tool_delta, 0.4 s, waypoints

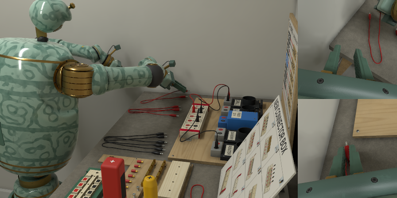R 147 571 1677, 79 60 12, 3 16 -99, 9. L -104 524 1768, 81 58 7, 10 -1 -100, 28. Base. Camera 625, -1 34 94, 100 3 0

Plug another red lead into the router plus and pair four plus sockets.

R523513479504486556491 L501500501500500500500 B500500500
